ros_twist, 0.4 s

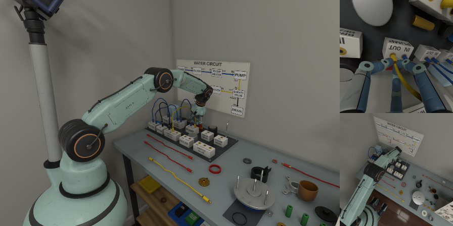R 675 86 89, 10 34 -94, 22 91 35, 3, tips 0 -16 146, 6 5 146, -4 3 146. Base. Camera -154 -593 590, 62 69 -38, 73 -68 -5

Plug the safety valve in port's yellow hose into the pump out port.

twist: {linear: {x: 0.002, y: 0.000, z: -0.040}, angular: {x: 0.00, y: 0.00, z: 0.00}}
gripper: {position: 0.011}
thumb: {thumb_x: 0.000, thumb_y: 0.010, thumb_z: -0.008}
index: {index_x: -0.015, index_y: -0.011, index_z: -0.017}
middle: {middle_x: 0.014, middle_y: -0.008, middle_z: -0.017}
cmd_vel: {linear: {x: 0.000, y: 0.000}, angular: {z: 0.000}}
